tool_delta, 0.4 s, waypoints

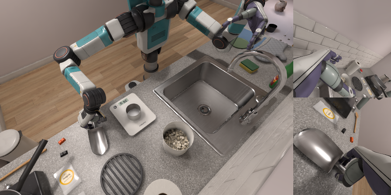R -289 706 345, 13 97 21, -89 21 -40, 30, tips 15 25 122, 24 70 123, 7 70 123, -9 31 78, -18 33 70. L 310 310 492, -82 33 -47, -53 -10 84, 93, tips 15 10 122, 21 -103 119, 4 -105 123, -13 -106 119, -28 -102 98. Camera 1637, -3 81 58, 100 3 0

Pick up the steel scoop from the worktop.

R500500499500500500489t500505500i500491500m500496500r499500500l501500500 L500500500500500500500
